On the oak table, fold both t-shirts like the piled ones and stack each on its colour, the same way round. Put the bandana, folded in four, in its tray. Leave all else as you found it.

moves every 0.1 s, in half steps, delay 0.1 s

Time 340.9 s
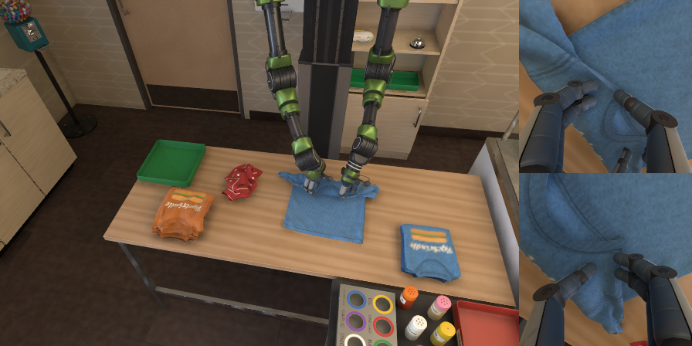C547 R541790494498600498433497426021t500480645i512518647m488518647e511689554 L576790485502600502429502430021t500519645i512482646m488481646e611697571

R498508502 L498508502
R498508502 L498508502
R498506502 L498506502
R500506502 L500506502
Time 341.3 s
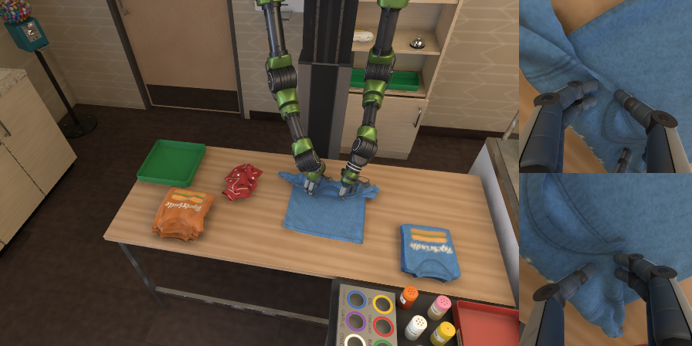C547 R541792494498600498433497426021t500480645i512518647m488518647e511689552 L576792485502600502429503430021t500519645i512482646m488482646e610697570

R500504502
R500504502 L500504500m500500501
R498504502
hold
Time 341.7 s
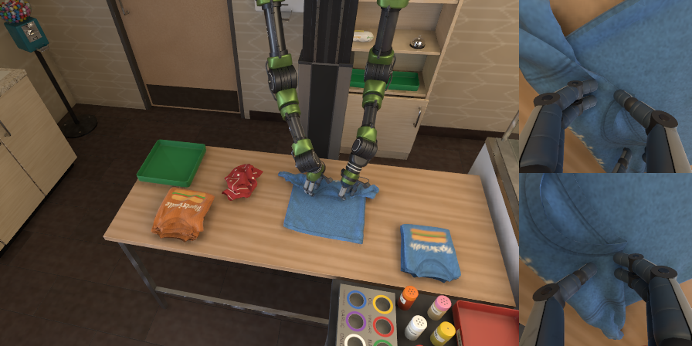C547 R541793494498600498433497426021t500480645i512519647m488518647e512688552 L576792485502600502429503430021t500519645i512482646m488482647e610697570

L500502502
hold
Rt500500501 Lm500499500
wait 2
R500502504t500501500 L500502504
R503502506t500509497i500494498m500494498 L503502506t500492497i500506498m500506498
R505502508t500519492i500485495m500485495 L505502506t500481492i500515495m500514495
R505502508t500527485i500478490m500478490 L507502507t500472485i500522491m500522491
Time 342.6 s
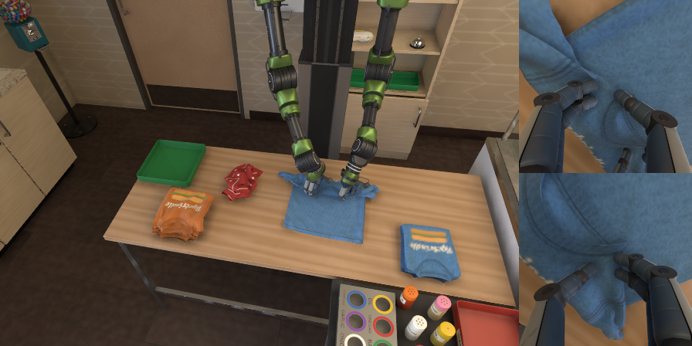C547 R542793494498600498433497426018t500482645i512518646m488518646e512688552 L576792485502600502429503430018t500518645i512483646m488483646e610697570

R505500508t500524486i500479491m500479491 L505500508t500476486i500520491m500520491
R505500510t500517491 L505500508t500485492i500514494m500515494
R505500510t500515492 L505500510
R505500510t500515492i500489495m500482492 L507500507i500512494m500514494
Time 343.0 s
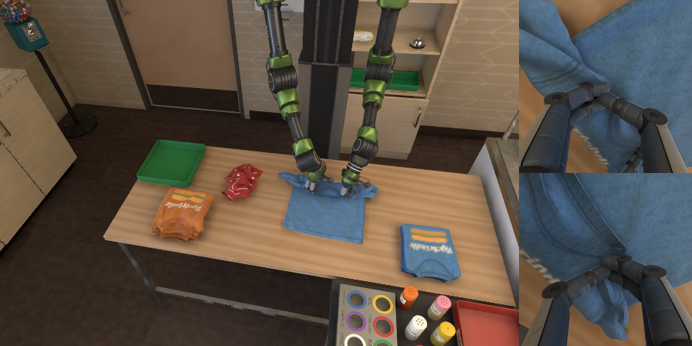C547 R542793495498600498433497426000t500498638i512502641m488508643e512689553 L577793486501600502429502430000t500499636i512497641m488496641e611697571

R505498510t500516491i500488495 L507500507t500487493i500513494
R505498508m500481491 L507498507m500514493
R505500506i500487494 Lt500486492i500513494m500514493
R502500504t500516490i500486493m500480490 Li500514493m500515493
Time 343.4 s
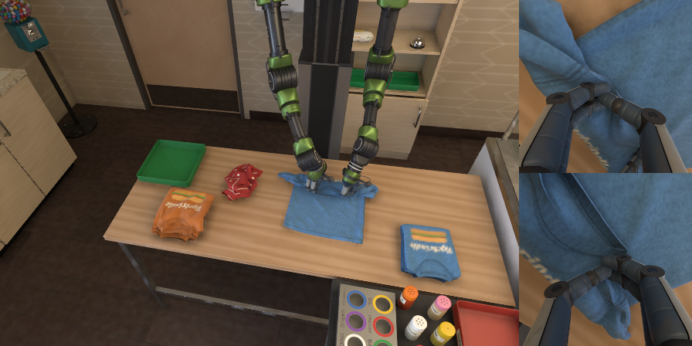C547 R543793497498600498433497426000t500499639i512502642m488508644e512689554 L578793487502600502429502430000t500499638i512498642m488497642e611696572

L500500502t500485492
Lt500485491m500515492
Rt500515491m500481490 Lm500516492
Lt500484490i500515492
hold
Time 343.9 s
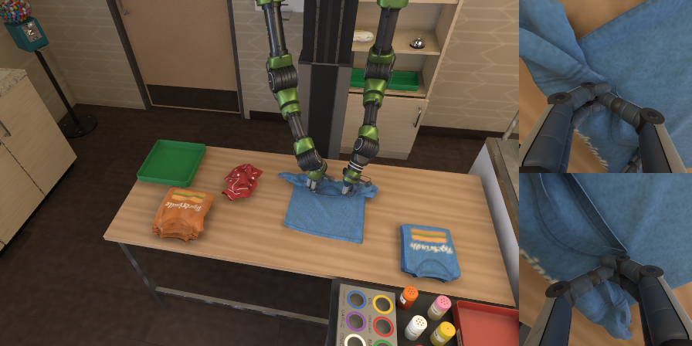C547 R544793497498600498433497426000t500501638i512501642m488506645e512689554 L578793487502600502429502430000t500499639i512499643m488497643e611696572

Ri500486493
Li500515492m500517491
hold
Rt500516491
hold
R500498502t500516490m500480489 L500498502
R501490506498500498500i500485492 L501490506498500500500
R501482508 L501482510496502500500
R501476512496500498500t500516490 L501474514
R501472514 L501472516494502503500t500483490
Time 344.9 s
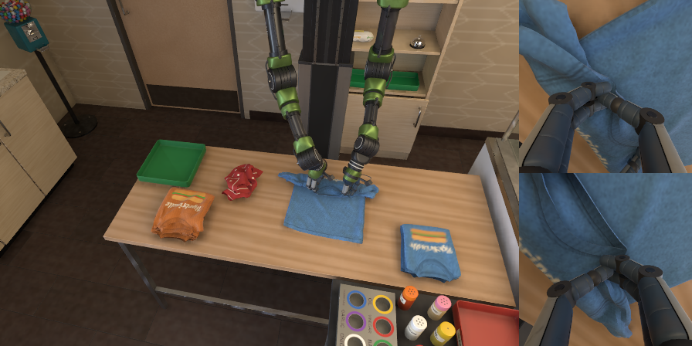C547 R544792497498600497433497426000t500501639i512501643m488506645e511690556 L578791488501600501428502430000t500499639i512499643m488498643e611696573

R501470514496500500500 L501470516494502503500
R501470514 L501470516494502503500i500516491
R501470512496500500500 L501470516496504502500t500483489m500517491
R499470512 L501470514496504502500
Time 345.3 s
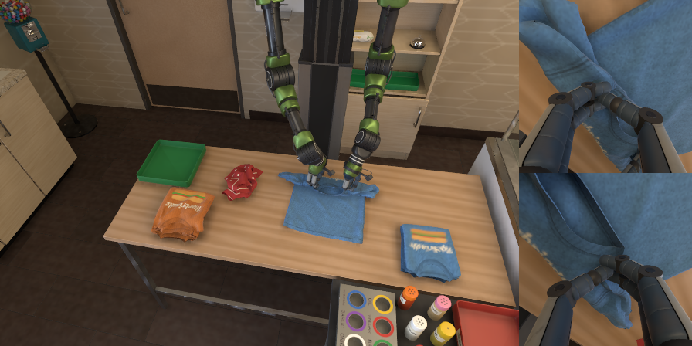C547 R544786499498600495433495426000t500501639i512501643m488506645e509693563 L579786490500600498427498431000t500498639i512498643m488497644e613695580

R499470512496500500500 L501472514496504502500
R499472514 L501472514494502503500
R501478510
R501488508498500500500 L501488508
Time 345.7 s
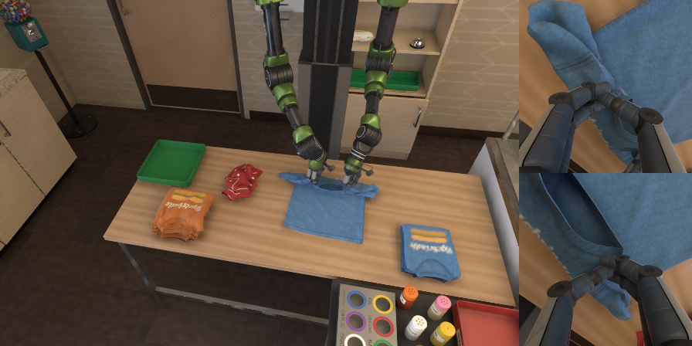C547 R544783501498600494433494426000t500501639i512501643m488506645e508694567 L579782492499600496426496433000t500498639i512498643m488498644e614695583

hold
R500498502 L498498502
hold
hold
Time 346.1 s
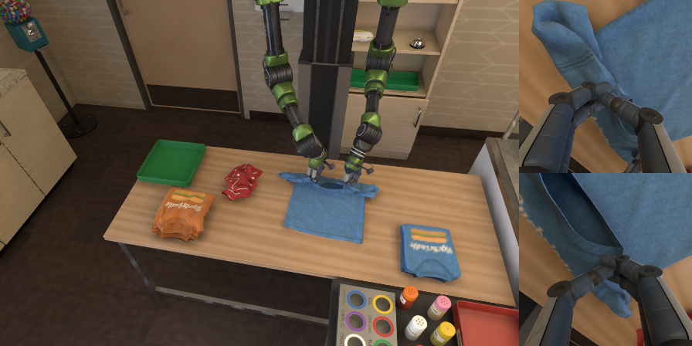C547 R544782501498600493433494426000t500501639i512501643m488506645e508694569 L579782492498600495426495433000t500498639i512498643m488498644e614694584

hold
hold
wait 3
R503490516496500500500 L501490516496502500500
R507482530490500501500 L505480532492502501500
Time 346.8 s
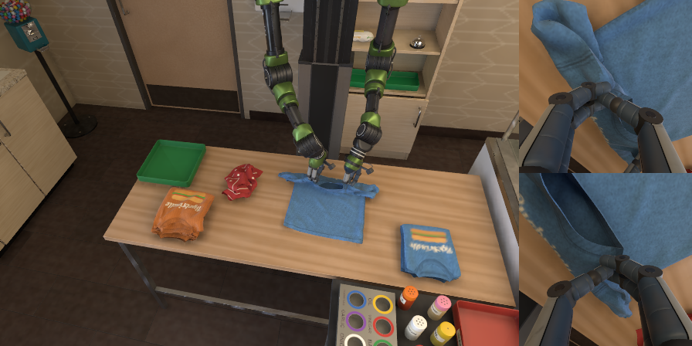C547 R544781501498600493433493426000t500501639i512501643m488506645e508694569 L579781492498600495426495433000t500498639i512498643m488498644e614694585

R508478543486500503500 L506476544490504501500
R508478547484500503500 L508476547488504501500
R508480549484500503500 L508480547490504501500
R510484545484500503500 L508484547490504503500
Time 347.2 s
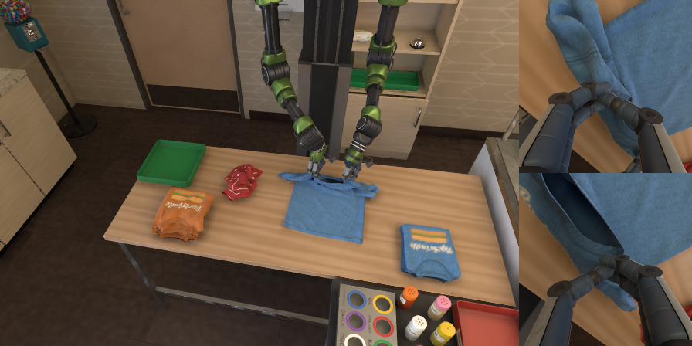C547 R545778507497599486433487427000t500501639i512501643m488506645e506696577 L580778498498599490425492434000t500498639i512498643m488498644e617692591

R510490545484500503500 L508490543490506503500
R510494543484500503500 L508494543488506503500
R510498545484500503500 L508498543488506501500
R510502545484500501500 L508502547488506501500
